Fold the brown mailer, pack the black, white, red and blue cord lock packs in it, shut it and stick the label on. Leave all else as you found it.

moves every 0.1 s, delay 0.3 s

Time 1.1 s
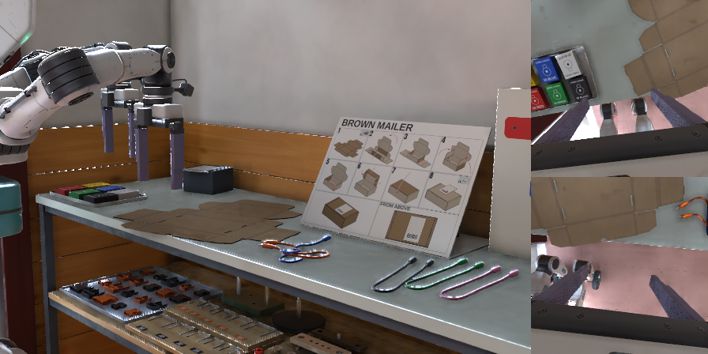C510 R441568613500600500565500424128e414509543 L401563702500600500565500424128e336507738

hold
R500498500 L500498500
R500493500e500493500 L500493500e500493500
R500486500e500486500 L500487500e500486500
R500481500e500481500 L500481500e500481500
R500477500e500478500 L500476500e500479499
R500475500e499477501 L500475500e500478499
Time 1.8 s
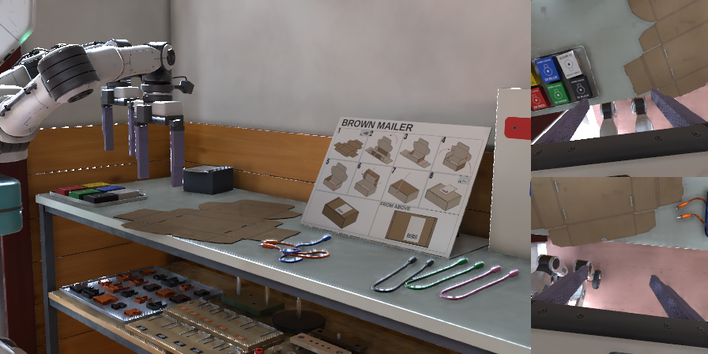C510 R441566613500600500565500424128e414507543 L402561702500600500565500424128e336506737

R500478500e500479500 L500478500e500480499
R500480500e500480500 L500481500e500480500
R500481500e500480500 L500481500e500480500
R500481500e500481500 L500480500e500480500
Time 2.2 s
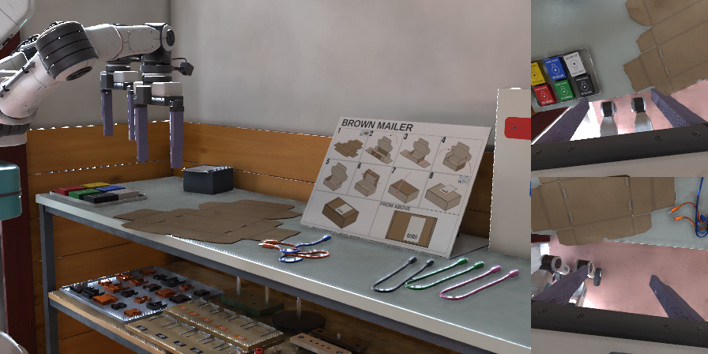C510 R441555613500600500565500424128e414498543 L401551702500600500565500424128e336497737

R500481500e500481500 L500480500e500481500
R500481500e500481500 L500481500e500481500
R500482500e500481500 L500483500e500481501
R500481500e500480500 L500481500e500480500
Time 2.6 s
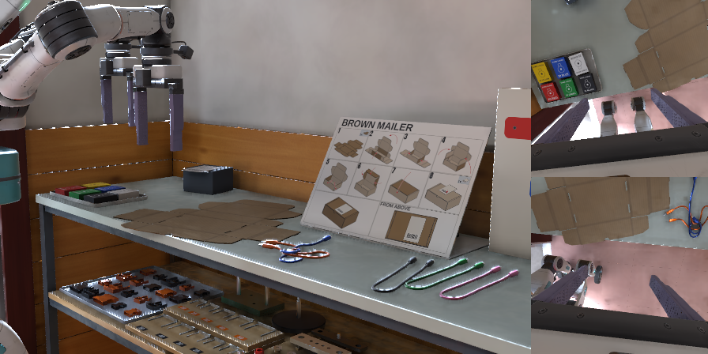C510 R441545613500600500565500424128e414487543 L401541702500600500565500424128e336485737

R500481500e500481500 L500481500e500481500
R500481500e500481500 L500481500e500481500
R500484500e501483499 L500484500e500482501
R500490500e501487499 L500490500e500486502
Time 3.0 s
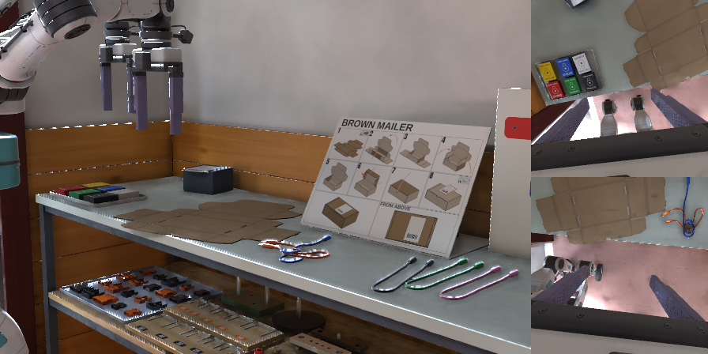C510 R441537613500600500565500424128e414478543 L401532702500600500565500424128e336477737

hold
hold
hold
hold
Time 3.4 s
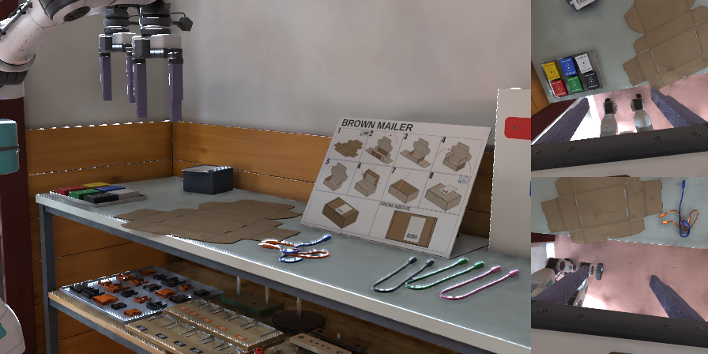C510 R441532613500600500565500424128e414473543 L401527702500600500565500424128e336471737

hold
B500500499
B500500494
B499500486
L500500500 B499500477
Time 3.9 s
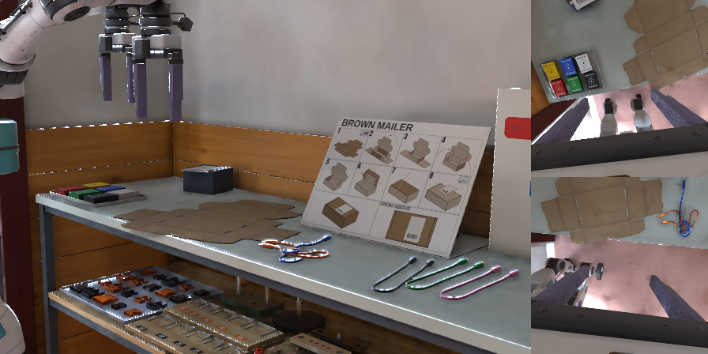C510 R441532613500600500565500424128e414473543 L401528702500600500565500424128e336471737

R500500499 B499500469
R500500499 B499500461
L501500499 B498500454
B498500447
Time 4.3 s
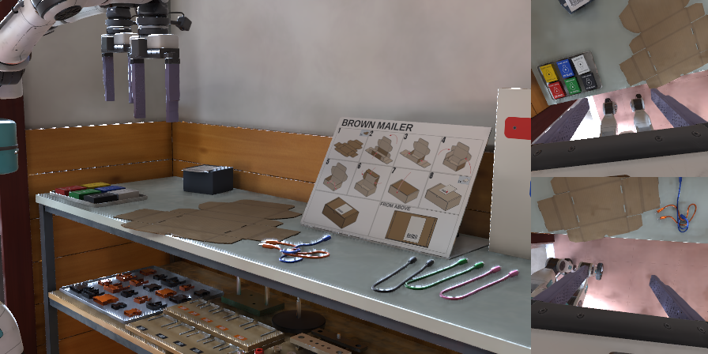C510 R440532606500600500561500421128e408473537 L405528697500600500561500421128e343471736

B497500440
B497500435
R499500499 B497500431
B497501427
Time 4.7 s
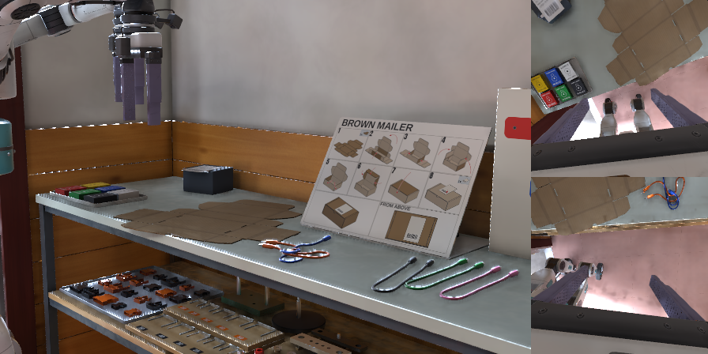C510 R434532587500600500548500412128e390473522 L413528682500600500548500412128e359471729

B497501423
B497500421
B497500420
R500500499 L500500499 B497500420
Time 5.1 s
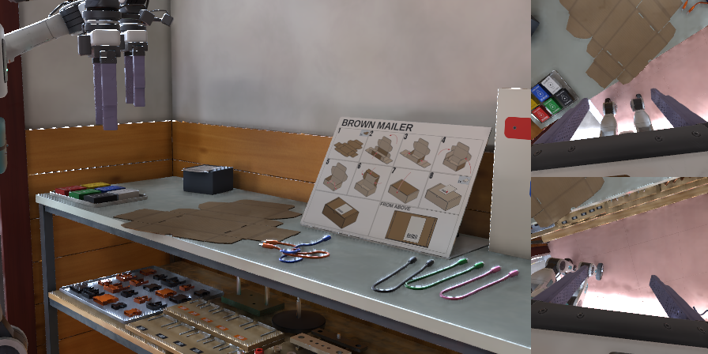C510 R419532561500600500528500404128e362473507 L420528659500600500528500404128e378471716

B497500421
B497500423
B497500426
B497501429
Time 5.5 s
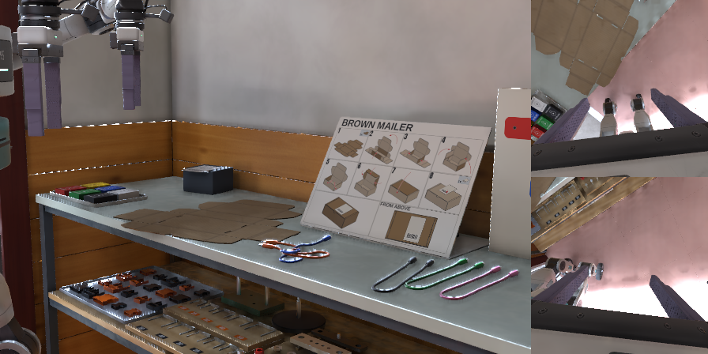C510 R397532537500600500503500400128e328474499 L422528631500600500503500400128e396471697

B498501433
B498500439
R501500500 B498500445
B498500451
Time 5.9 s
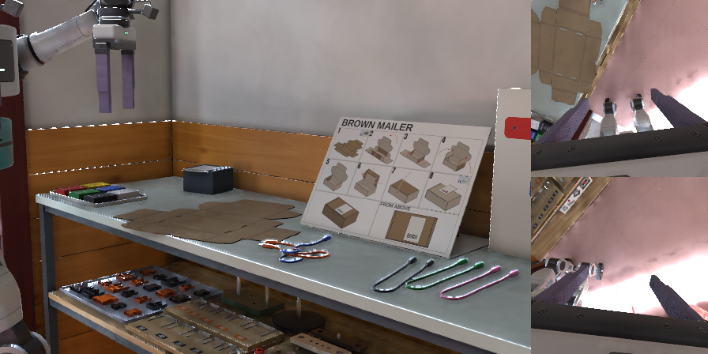C510 R372532520500600500480500402128e297474499 L418528606500600500480500402128e407471677

B498500459
L501500501 B499500467
R501500501 B499500474
L501500501 B499500483
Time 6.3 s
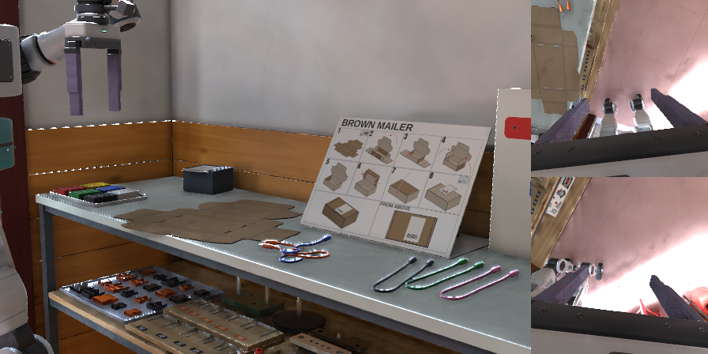C510 R354532513500600500466500406128e280473502 L412528591500600500466500406128e411471665

B500500492
R501499500 B503500496
B512500494
B524500488
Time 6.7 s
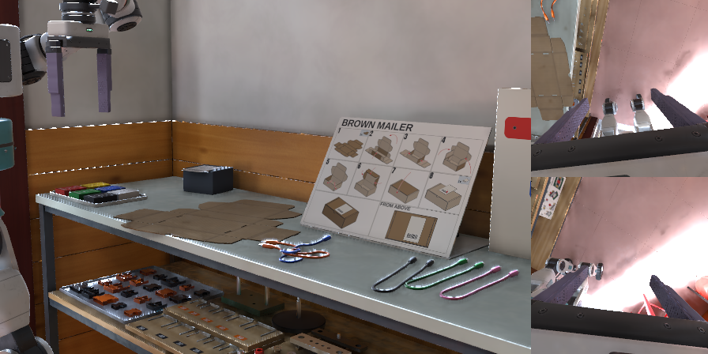C510 R344532510500600500458500409128e269473505 L408528583500600500458500409128e413471657

B535499481
B545499475
R500501499 B553499471
R500501500 B559498468
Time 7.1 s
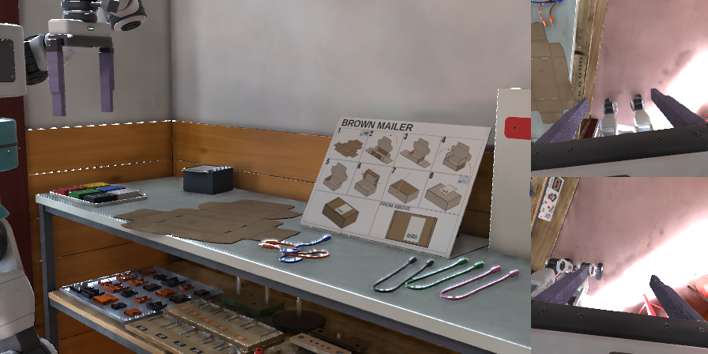C510 R347532506500600499455500411128e273473503 L413527577500600500455500411128e423471649

B562498467
B563498466
B562498466
B560498467
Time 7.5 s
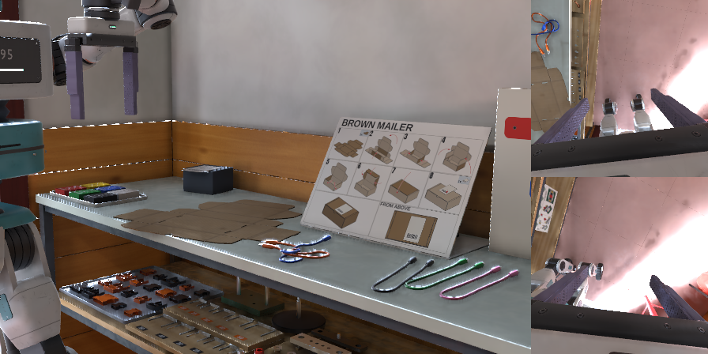C510 R355532494500600500448500414128e280473497 L427527559500600500448500414128e440471632

B554498470
B547499475
B538499480
B527500485
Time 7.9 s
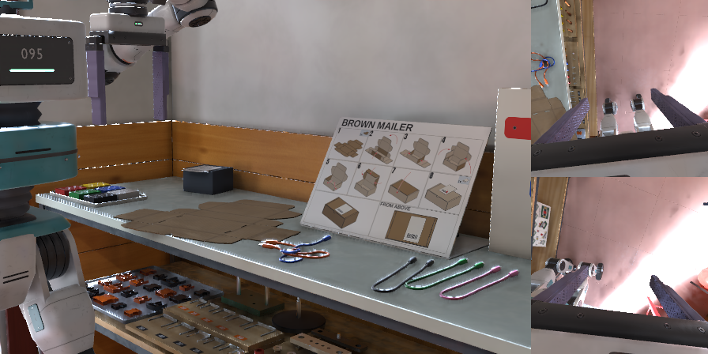C510 R366532474500600500439500421128e293473486 L445528531500600500439500421128e469471599

B515500491
R499499501
B500500505
B499500512
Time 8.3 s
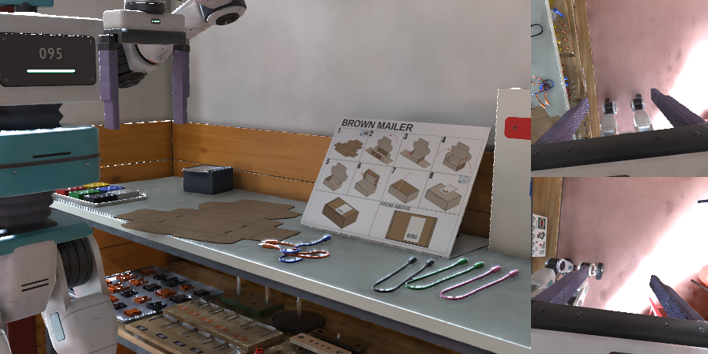C510 R371533464500600500434500425128e298473481 L453528516500600500434500425128e479471586

B500500519
B501500525
R501500500 L500500501 B501500532
B500500538
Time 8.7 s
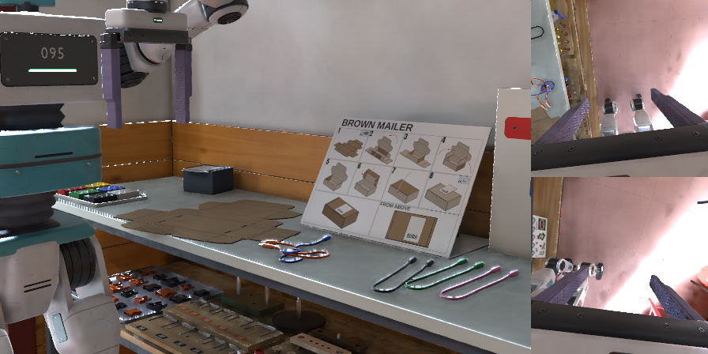C510 R373532464500600500436500423128e301473479 L454528518500600500436500423128e479471590

L501500501 B500500544
B500500550
B500500556
R501500501 B500500561
